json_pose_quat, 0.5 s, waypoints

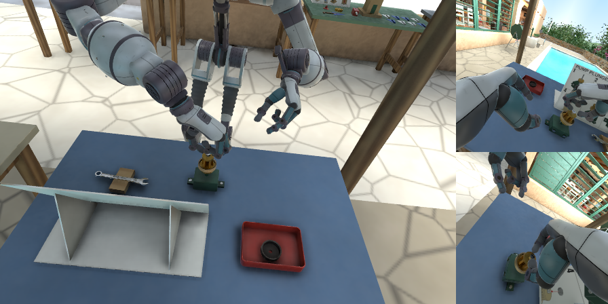R 715 169 142, 1 0 -100, 7 100 0, 8, tips 24 38 133, 26 78 135, 8 54 93. L 570 316 197, 54 -54 -64, -71 -71 -1, 26, tips 22 -26 153, 22 -90 155, 9 -54 92. Camera 1274 306 716, -71 -10 -69, -23 97 10
{"right": {"position": [0.715, 0.169, 0.142], "rotation": [0.007, 0.033, 0.999, -0.001], "gripper": 0.008, "thumb": [0.024, 0.038, 0.133], "index": [0.026, 0.078, 0.135], "middle": [0.008, 0.054, 0.093]}, "left": {"position": [0.570, 0.316, 0.197], "rotation": [0.160, 0.837, -0.349, 0.391], "gripper": 0.026, "thumb": [0.022, -0.026, 0.153], "index": [0.022, -0.090, 0.155], "middle": [0.009, -0.054, 0.092]}}

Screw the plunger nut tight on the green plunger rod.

{"right": {"position": [0.714, 0.171, 0.140], "rotation": [0.004, -0.395, 0.919, -0.001], "gripper": 0.007, "thumb": [0.024, 0.039, 0.133]}}
